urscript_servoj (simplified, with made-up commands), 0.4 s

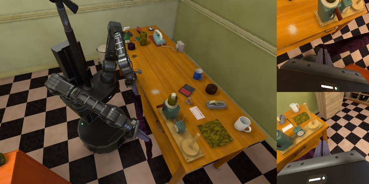R joints -2 25 6 91 -7 25 -25, 705 -119 993, 63 32 -71, 47 -88 3, 4. L joints -34 -4 -4 124 -36 58 68, 430 122 989, 34 6 -94, 36 -93 7, 5. Torso joints 473. Camera 908 -446 1823, -42 52 -74, 78 63 0
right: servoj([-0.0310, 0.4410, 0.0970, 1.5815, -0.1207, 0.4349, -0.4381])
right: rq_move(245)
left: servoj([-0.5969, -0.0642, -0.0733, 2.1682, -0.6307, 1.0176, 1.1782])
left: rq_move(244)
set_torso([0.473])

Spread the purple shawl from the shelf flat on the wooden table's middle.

right: servoj([-0.0283, 0.4455, 0.0957, 1.5938, -0.1216, 0.4167, -0.4378])
right: rq_move(255)
left: servoj([-0.6083, -0.0602, -0.0917, 2.1822, -0.6381, 0.9987, 1.1829])
left: rq_move(255)
set_torso([0.516])
